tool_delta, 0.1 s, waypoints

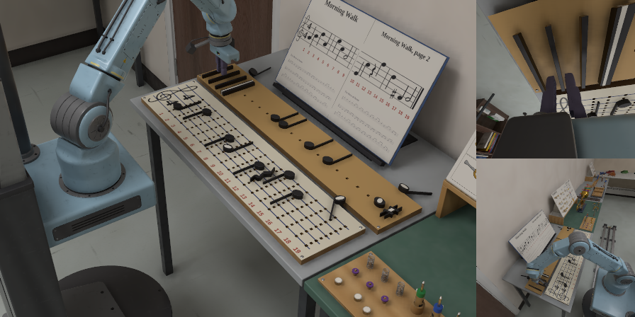R -62 1001 1755, 0 100 -1, 54 -1 -84, 14. Base. Camera 1038, 0 61 79, 100 1 0

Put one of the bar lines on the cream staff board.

R500500513500500501500 B500501500
